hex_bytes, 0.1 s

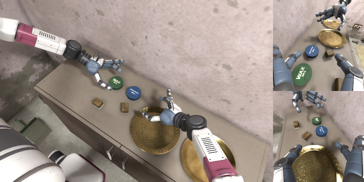R 102 708 368, -55 54 64, 74 -4 67, 94, tips 0 -56 145, 23 100 131, 0 55 146, -23 100 131. L -88 700 514, 82 47 -33, -35 -5 -93, 94, tips 0 56 145, 23 -103 129, 0 -55 147, -23 -103 129. Camera 837, 3 84 54, 100 -3 0

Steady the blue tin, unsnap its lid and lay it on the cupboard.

83A86A8F089C7747884058008008008008008008008008008008008007E77968DC7DA7A28473F2800800800800800800800800800800800800
